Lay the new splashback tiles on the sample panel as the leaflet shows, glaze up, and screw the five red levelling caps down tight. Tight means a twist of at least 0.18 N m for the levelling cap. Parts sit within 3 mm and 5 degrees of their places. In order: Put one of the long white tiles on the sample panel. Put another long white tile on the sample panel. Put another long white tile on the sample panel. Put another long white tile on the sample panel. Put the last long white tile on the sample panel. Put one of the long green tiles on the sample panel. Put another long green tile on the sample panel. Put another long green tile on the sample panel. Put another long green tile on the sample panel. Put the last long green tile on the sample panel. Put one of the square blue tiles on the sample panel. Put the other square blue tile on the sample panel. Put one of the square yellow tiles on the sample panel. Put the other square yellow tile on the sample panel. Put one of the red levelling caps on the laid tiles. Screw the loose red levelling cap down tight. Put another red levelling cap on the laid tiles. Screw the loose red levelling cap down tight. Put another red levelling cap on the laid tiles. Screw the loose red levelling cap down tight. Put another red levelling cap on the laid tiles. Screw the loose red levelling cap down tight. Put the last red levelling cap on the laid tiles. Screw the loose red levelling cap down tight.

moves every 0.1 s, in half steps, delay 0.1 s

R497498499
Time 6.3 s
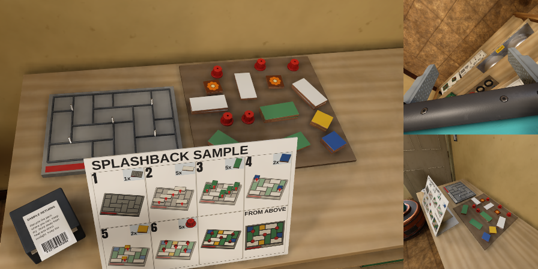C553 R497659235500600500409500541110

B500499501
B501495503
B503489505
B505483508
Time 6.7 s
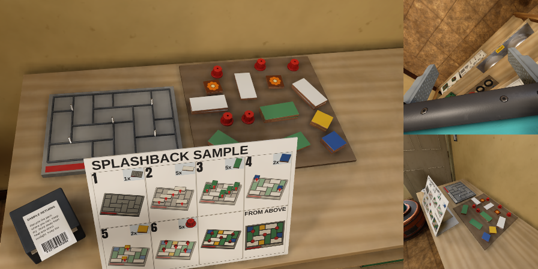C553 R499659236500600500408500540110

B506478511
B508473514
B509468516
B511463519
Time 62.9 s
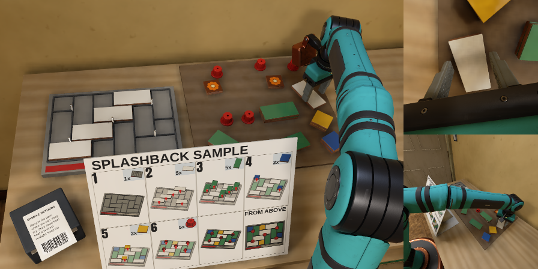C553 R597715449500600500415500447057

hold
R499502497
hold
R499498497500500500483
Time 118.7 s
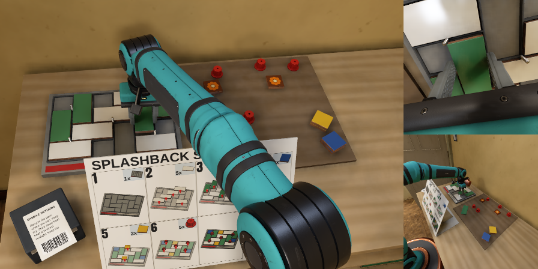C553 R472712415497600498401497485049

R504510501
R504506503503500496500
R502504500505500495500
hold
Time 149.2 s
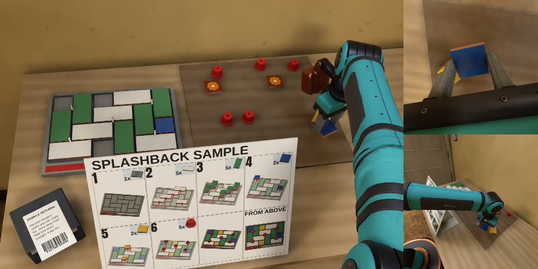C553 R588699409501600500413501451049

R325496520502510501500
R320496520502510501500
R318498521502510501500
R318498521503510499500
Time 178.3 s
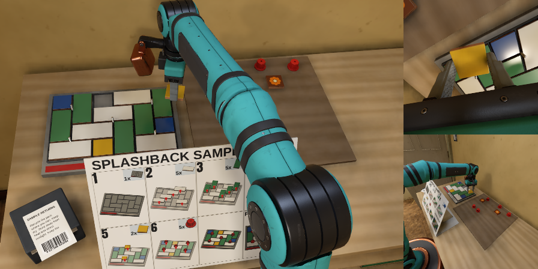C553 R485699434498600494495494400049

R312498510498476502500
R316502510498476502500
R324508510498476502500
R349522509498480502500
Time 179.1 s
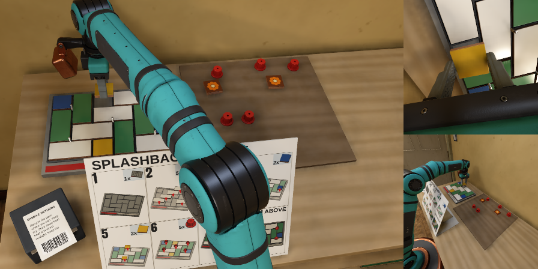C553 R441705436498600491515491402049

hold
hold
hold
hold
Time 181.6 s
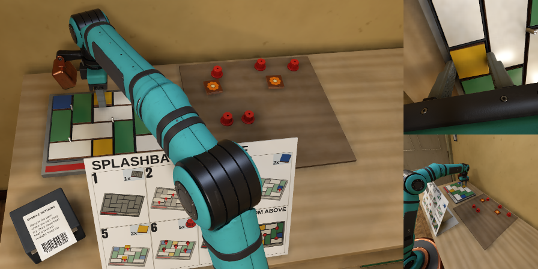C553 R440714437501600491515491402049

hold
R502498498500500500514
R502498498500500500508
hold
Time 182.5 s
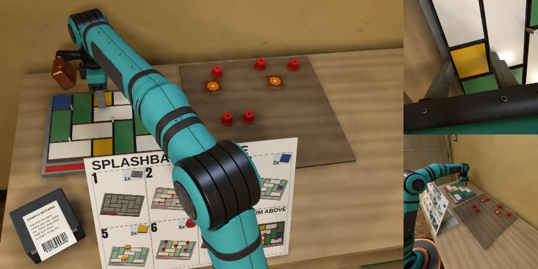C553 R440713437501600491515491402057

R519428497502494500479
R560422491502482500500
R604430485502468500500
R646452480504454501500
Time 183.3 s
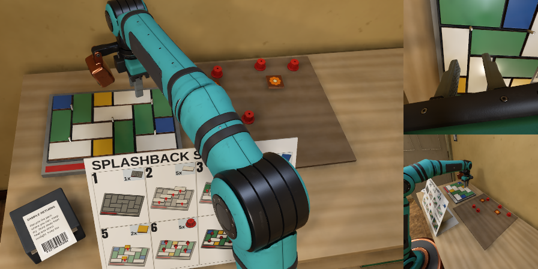C553 R473699432502600495551495414036

R686498472503440502500
R686498472503438502500
R685498472503438503500
R681504473503440503500
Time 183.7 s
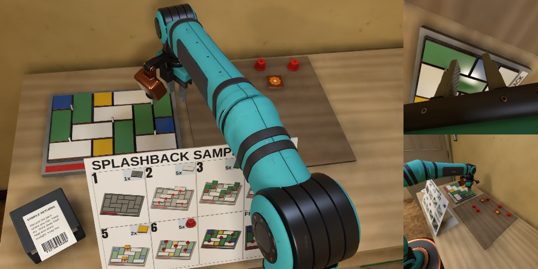C553 R501699429501600498576497435036

R671510475503444503500
R647524478502452503500
R618534481503462501500
R578538486502474499500
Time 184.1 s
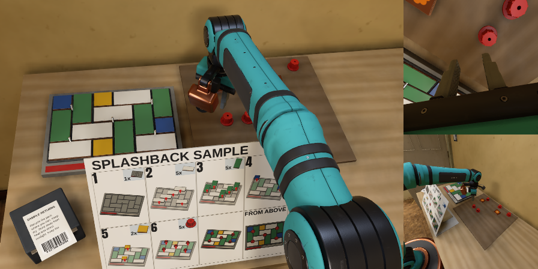C553 R525702425499600499591500458036

R545534492502484499500
R520524496
hold
hold
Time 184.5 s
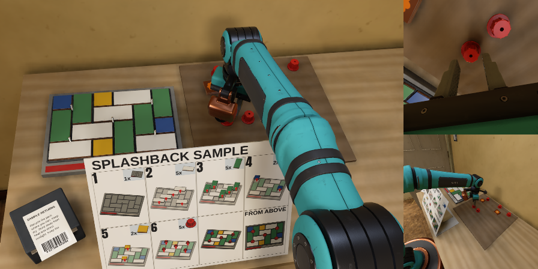C553 R530707424500600500593500464036

hold
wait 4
R497498497
hold
hold
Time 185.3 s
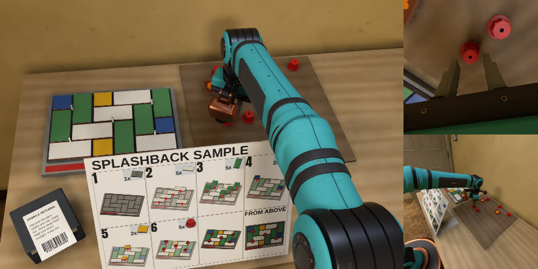C553 R530707424500600500593500464036

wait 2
R499506498
R501518497
R501530497
R500536500
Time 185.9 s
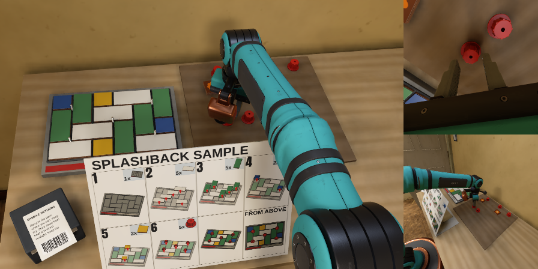C553 R530709424500600500593500464036

R500536500
R499532498
R499524498
R499514498
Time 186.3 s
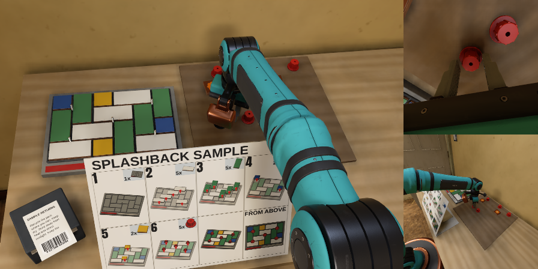C553 R530714424500600500593500464036

hold
hold
R501498497500500500480
hold
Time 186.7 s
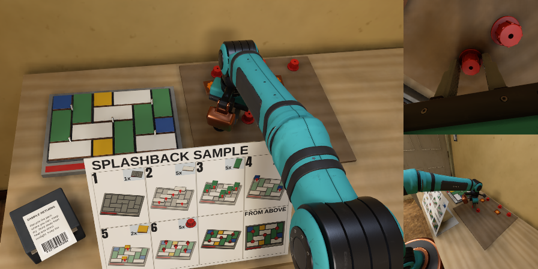C553 R530716424500600500593500464036

hold
R499498498
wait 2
R499484498
R499470498
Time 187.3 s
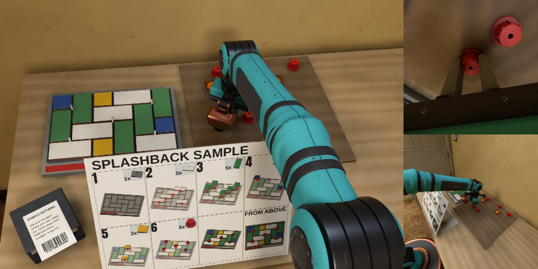C553 R530716424500600500593500464024

R499448498
R499436498
R499436498
R501446497
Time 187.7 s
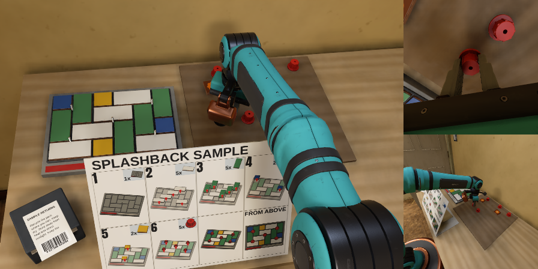C553 R530708424500600500593500464024

R501464497
hold
hold
hold
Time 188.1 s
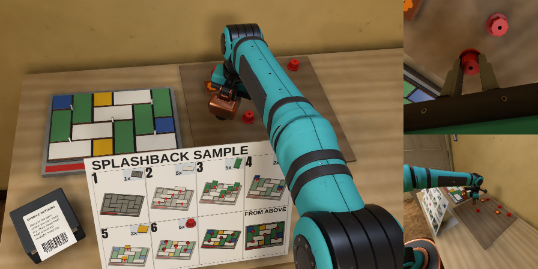C553 R530703424500600500593500464024

hold
R497488499
R490478497500498500500
R469466492500492500500
R442460483500486500500
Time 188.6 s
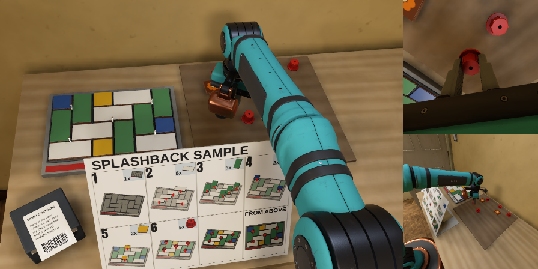C553 R529701424500600500594500465024

R406462475500476500500
R374470467500468500500
R349480461500462500500
R333488457500458500500
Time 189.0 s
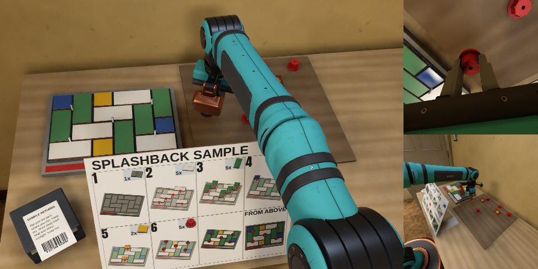C553 R512696420500600500598500479024

R327494455500456502500
R323498454500456502500
R323498454500456502500
R322498454500456502500
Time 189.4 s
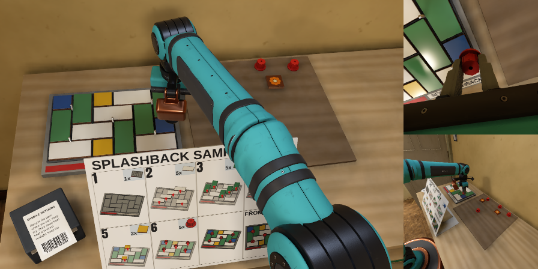C553 R486696414501600500600499502024

R323498454500454502500
R323498455498454502500
R323498455498454502500
R323500455500456502500
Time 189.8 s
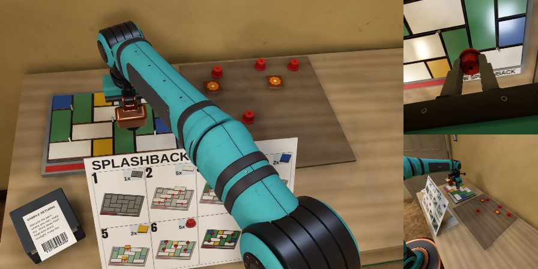C553 R459696407501600500597499526024

R330506456499458502500
R339514459499460502500
R365528466499466502500
R394540473499472502500
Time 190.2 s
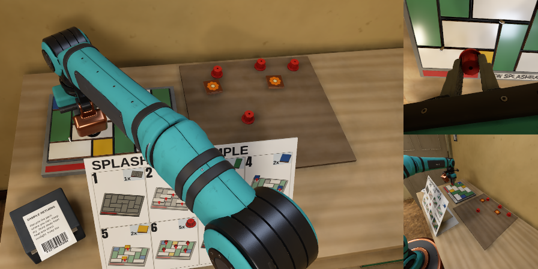C553 R433698401501600500589499546024

R433542481501482503500
R463538488
hold
hold
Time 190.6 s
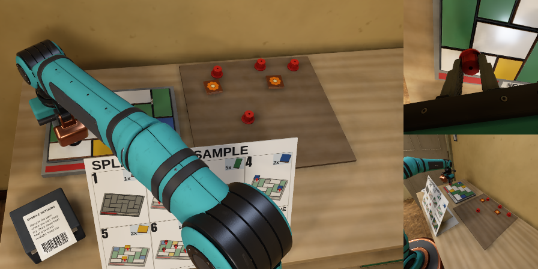C553 R424704398500600500585500553024

R500502500500498500500
hold
hold
hold
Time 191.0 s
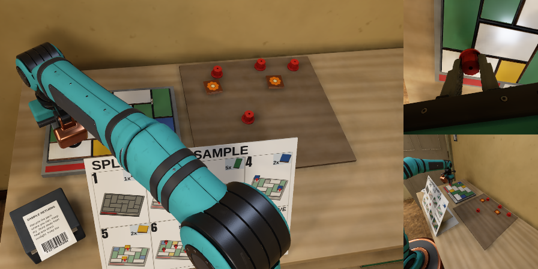C553 R424705399500600500584500554024

hold
hold
R504496498
hold
R506496499
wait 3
R501504498
R501510498
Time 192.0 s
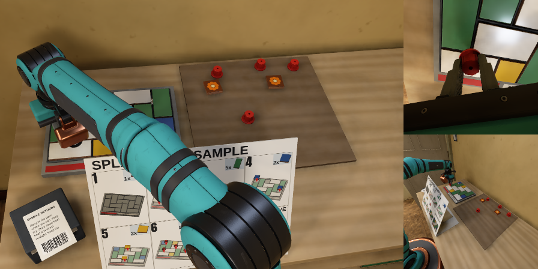C553 R425705399500600500584500554024

R501516498
R503518499
R503516499
R503514499500508500500
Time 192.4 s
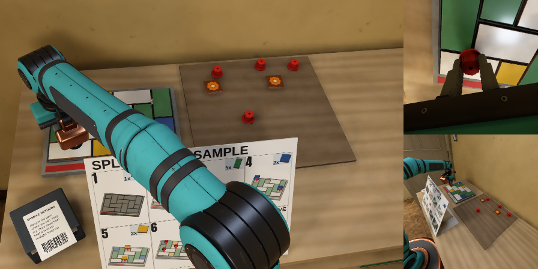C553 R425708399500600500584500554024

R503508499500548500500
R503502499500592500500
R503500499500628500500
R503500499500646500500
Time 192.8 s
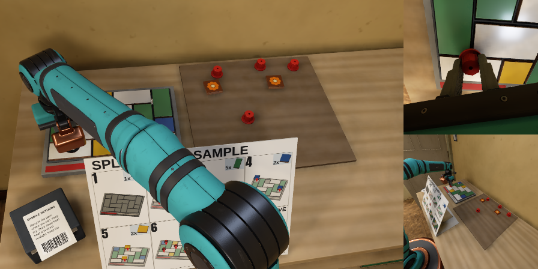C553 R425709399500600500596500529024

R502500498500654500500
R502500498500656500500
R502500500500656500500
R502500499500656500500
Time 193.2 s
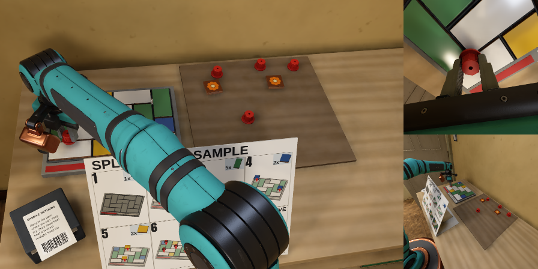C553 R425709399500600500587500451024

R502500499500656500500
R503500500500656500500
R503498499500658500500
R503498499500658500500
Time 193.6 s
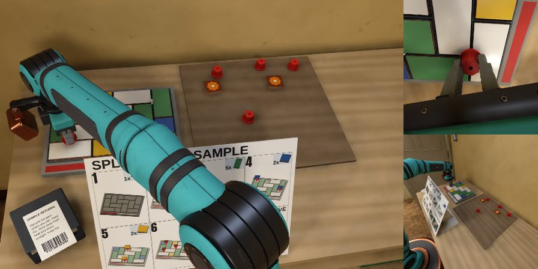C553 R424709399500600500522500403024

R502498498500658500500
R502498498500656500500
R502498499500656500500
R503498498500656500500
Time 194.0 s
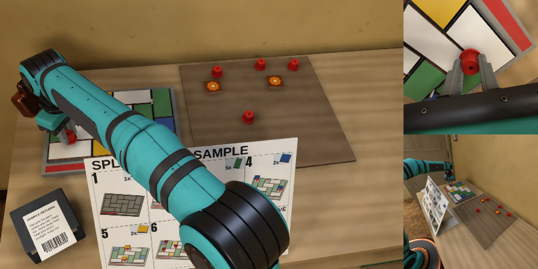C553 R424709399500600500442500418024

R502498499500656500500
R503498500498656499500
R503498499498656499500
R502498499500656500500
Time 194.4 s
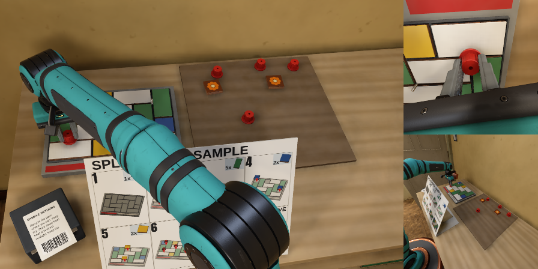C553 R425709399500600500401500488024

R502498498500656500500
R502498498500658500500
R502498499500658500500
R502498499500658500500
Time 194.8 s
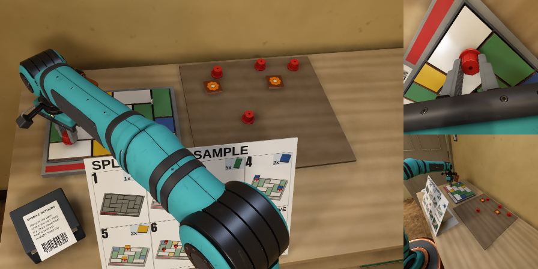C553 R425709399500600500424500565024

R501498499500656500500
R503498499500656500500
R503498499500656500500
R502498498500648500500
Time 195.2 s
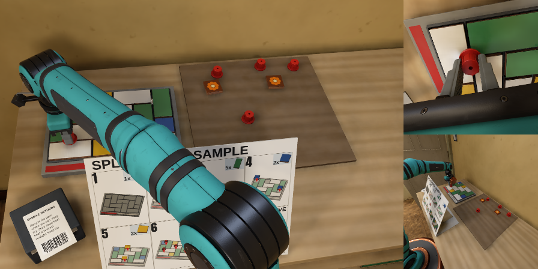C553 R425709399500600500498500600024

R502498498500610500500
hold
R502498499500528500500
hold
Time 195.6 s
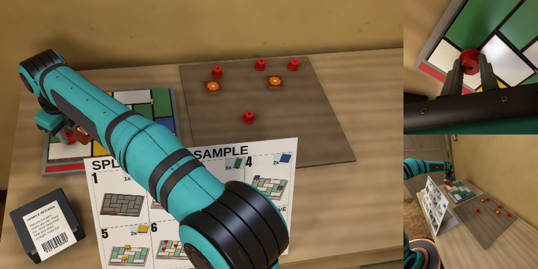C553 R425709399500600500552500586024

hold
hold
R502498499500500500515
R502498499500500500507
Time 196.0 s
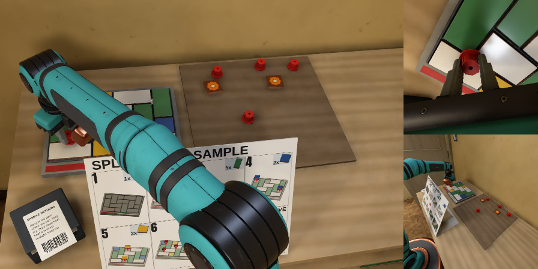C553 R425709399500600500554500584026

hold
hold
R502496499501492502500
R502496499500454500500
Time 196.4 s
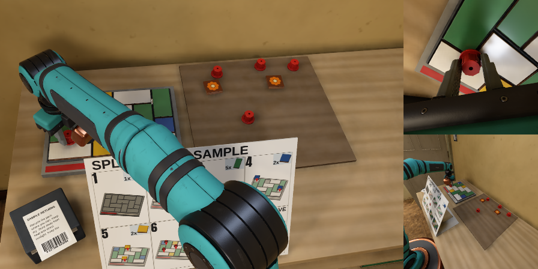C553 R424710399501600500554500584031

R503496498498408501500
R503496498500372500500
R502496499500354500500
R502496500500348502500
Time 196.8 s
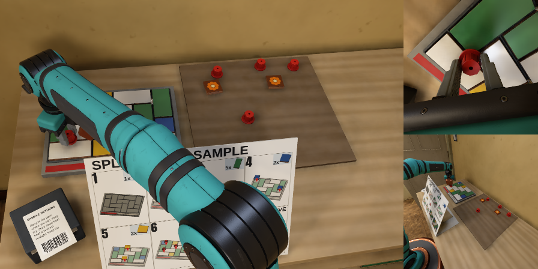C553 R425710399500600500511500599031

R502496500500344500500
R502498498500344500500
R503498499500344500500
R501498498500344500500
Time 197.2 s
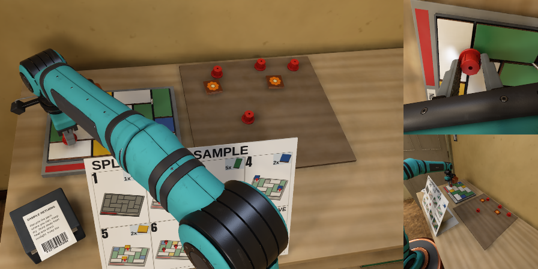C553 R425710399500600500434501575031

R501496499500344503500
R502496499501344502500
R504496499501344502500
R504496500500344500500
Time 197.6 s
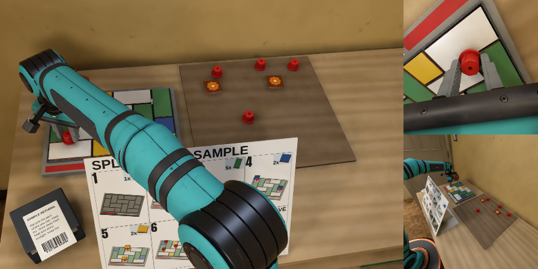C553 R424710399500600500400500502031

R502498498500344500500
R502498499500344500500
R501498498499344502500
R503496500499342502500
